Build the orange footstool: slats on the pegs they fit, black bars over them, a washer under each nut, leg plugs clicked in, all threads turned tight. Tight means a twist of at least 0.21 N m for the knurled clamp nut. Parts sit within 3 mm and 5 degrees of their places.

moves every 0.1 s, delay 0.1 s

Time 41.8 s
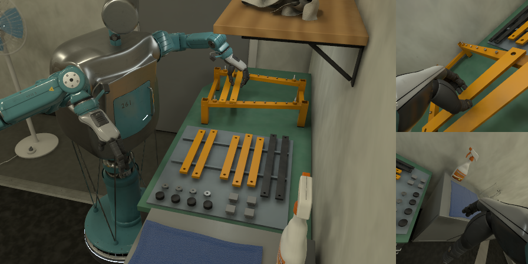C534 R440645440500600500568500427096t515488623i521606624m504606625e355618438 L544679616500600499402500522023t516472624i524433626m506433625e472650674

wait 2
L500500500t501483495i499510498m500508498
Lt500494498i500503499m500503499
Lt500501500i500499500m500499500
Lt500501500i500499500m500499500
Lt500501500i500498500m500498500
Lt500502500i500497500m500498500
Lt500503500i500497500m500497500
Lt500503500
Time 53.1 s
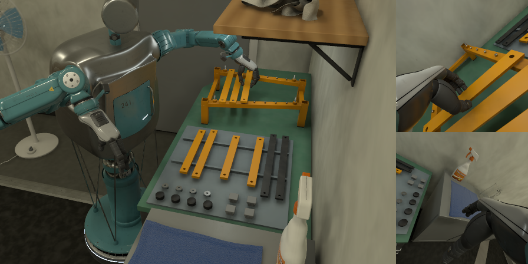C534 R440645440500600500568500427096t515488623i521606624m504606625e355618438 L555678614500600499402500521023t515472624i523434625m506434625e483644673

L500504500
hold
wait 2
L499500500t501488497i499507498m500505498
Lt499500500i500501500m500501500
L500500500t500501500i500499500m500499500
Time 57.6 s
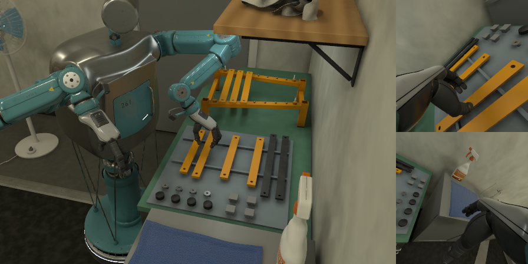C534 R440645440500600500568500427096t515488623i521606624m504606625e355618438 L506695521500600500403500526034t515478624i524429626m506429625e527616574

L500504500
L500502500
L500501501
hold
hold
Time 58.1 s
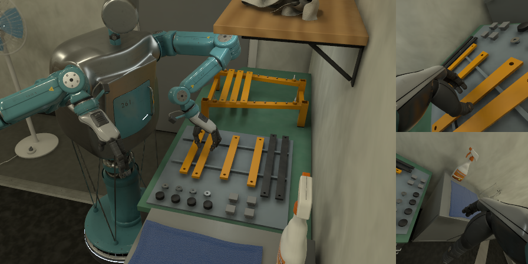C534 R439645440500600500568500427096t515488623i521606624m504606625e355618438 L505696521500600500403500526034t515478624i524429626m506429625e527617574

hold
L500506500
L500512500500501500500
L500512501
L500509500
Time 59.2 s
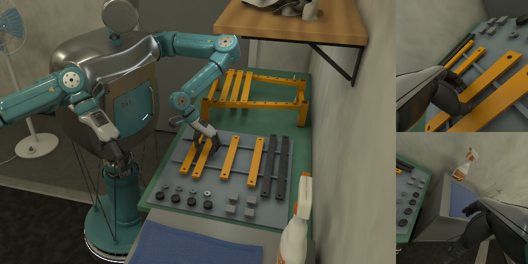C534 R439645440500600500568500427096t515488623i521606624m504606625e355618438 L505702521500600500404500527034t515478624i524429626m506429625e527621574

Li500505500m501504500
Lt500496500i500504500m501504500
Lt500501500i500498500m500505500
Lm500505500
Lt500493499i500504499m500503499
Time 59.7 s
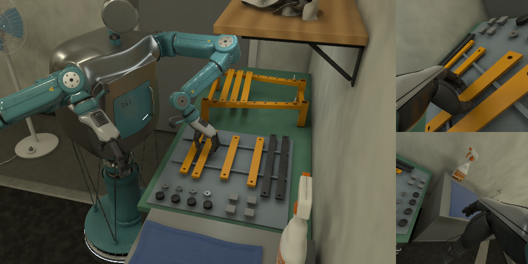C534 R440645440500600500568500427096t515488623i521606624m504606625e355618438 L506702521500600500404500527028t515476624i524433625m507434626e527621574

Lt501482496i499510498m500505497
Lt502475493i499513497m499508496
Lm499509496
Lt502477493i498512497m499511496
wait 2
L500491500e499490500
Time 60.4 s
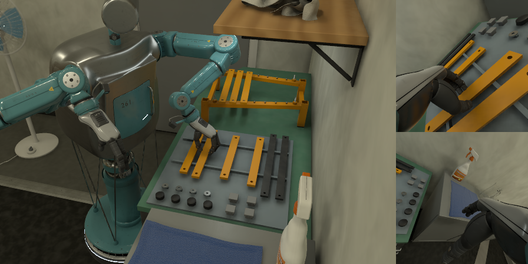C534 R440645440500600500568500427096t515488623i521606624m504606625e355618438 L505702521500600500404500527024t515473624i523435625m506435625e527621574

L500480500
L500467500
L500457500
L500450500e497466512
L500448500
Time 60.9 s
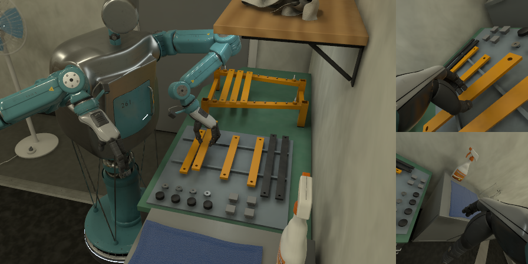C534 R440645440500600500568500427096t515488623i521606624m504606625e355618438 L505689521500600500404500527024t515473624i523435625m506435625e527612577

L502451503
L506458507
L513472517
L521484527500499500500
L528493536e507500552
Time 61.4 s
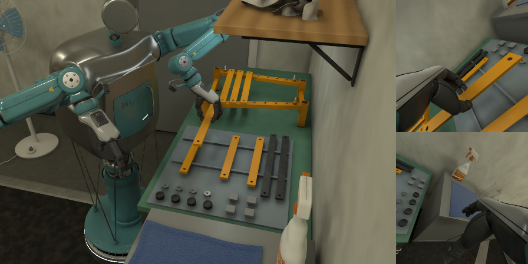C534 R439645440500600500568500427096t515488623i521606624m504606625e355618438 L509665526500600500404500527024t515473624i523435625m506435625e527598593

L532497541e504504559
L533499544501499500500e501509563
L533499545
L533499545500499500500
L533500545
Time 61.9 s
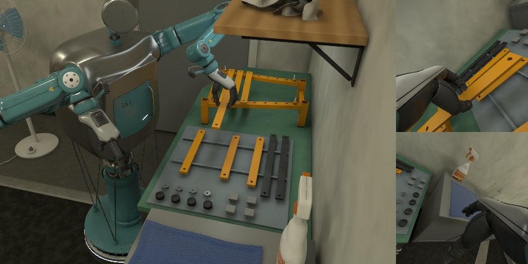C534 R439645440500600500568500427096t515488623i521606624m504606625e355618438 L527664549500600500403500525024t515473624i523435625m506435625e526605627

L532500546500499500500
L531499547501498499500
L530499547
L530499548
L529499548500499500500
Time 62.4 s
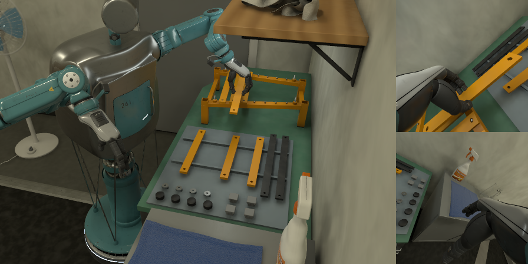C534 R440645440500600500568500427096t515488623i521606624m504606625e355618438 L543664574500600500403500523024t515473624i523435625m506435625e512620656

L529499548
L529499547500499500500
L529499547e475522516
L526499543501499499500e481521511
L523501538e486513508
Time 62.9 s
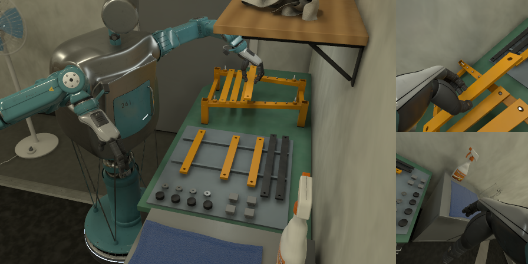C534 R439645440500600500568500427096t515488623i521606624m504606625e355618438 L559663600500600499402500522024t515473624i523435625m506435625e498633668

L518509529e488508506
L513518521500499500500e491507504
L507520511e493506503
L502521504
L500516500
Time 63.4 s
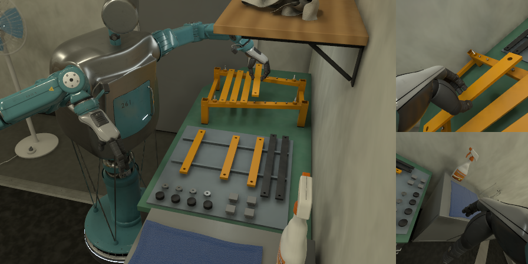C534 R440645440500600500568500427096t515488623i521606624m504606625e355618438 L566671612500600500402500521024t515473624i523435625m506435625e493636670

L499511499
L500506500
L500503500
L500502500
hold
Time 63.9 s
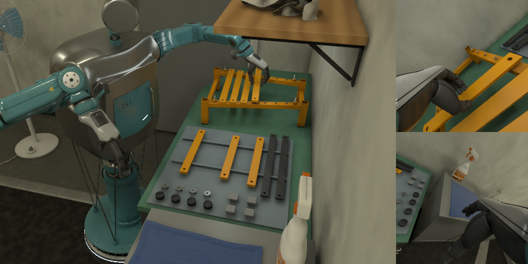C534 R440645440500600500568500427096t515488623i521606624m504606625e355618438 L566676612500600500402500521024t515473624i523435625m506435625e492636670

Lt502477493i499512496m500509497
hold
hold
L500500500
L500501500499501500500
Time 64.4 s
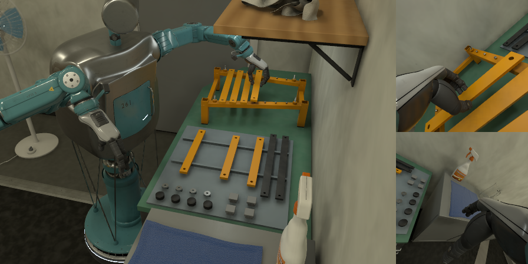C534 R440645440500600500568500427096t515488623i521606624m504606625e355618438 L566676612500600500402500521023t515473624i524435625m507435625e492636670

hold
L500501501498500500500
hold
L500501500499500500500
L500502500499501500500
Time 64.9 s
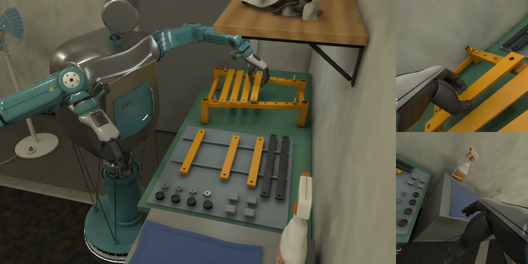C534 R440645440500600500568500427096t515488623i521606624m504606625e355618438 L566676612500600497402501521023t515473624i524435625m507435625e491637671

L500503500
L500503500
L500504500
L500506500
L500507500
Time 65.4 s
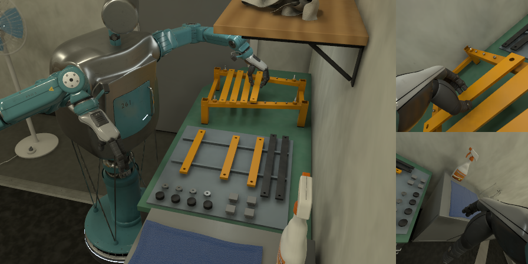C534 R439645440500600500568500427096t515488623i521606624m504606625e355618438 L566678612501600496402501522023t515473624i524436625m507435625e491637671

L500507500
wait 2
L500504500t504477493
L500501500
L499501501500500501500
L498501501
